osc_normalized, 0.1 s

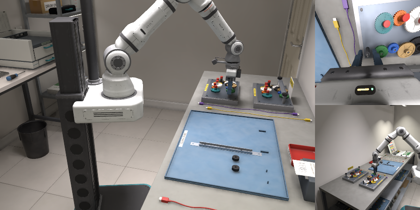R 611 92 72, 0 0 -100, 33 94 0, 30. Base. Camera 174 -1234 615, 5 91 -42, 100 -5 0

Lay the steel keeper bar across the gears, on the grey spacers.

[-0.003, -0.012, 0.086, 0.000, 0.000, 0.000, 0.46, 0.000, 0.000, 0.000]
